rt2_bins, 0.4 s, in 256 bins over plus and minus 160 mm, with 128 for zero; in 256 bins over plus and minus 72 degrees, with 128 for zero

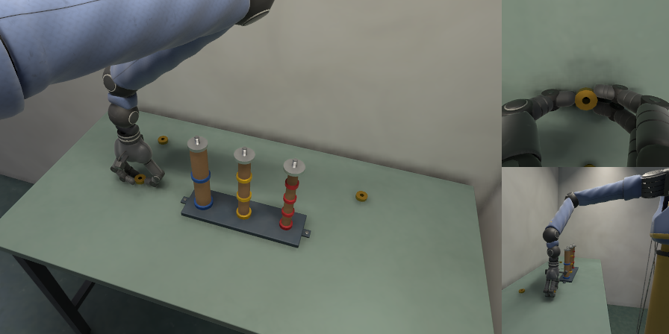R 464 -650 2, 1 1 -100, 87 49 2, 26, tips 0 -26 158, 15 22 160, -15 23 160. Base. Camera -330 -358 859, 51 -49 -71, -68 -74 2

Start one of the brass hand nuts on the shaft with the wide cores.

0 123 126 159 127 128 138 237 128 130 127 128 127 128 128 126 127 128 128 128
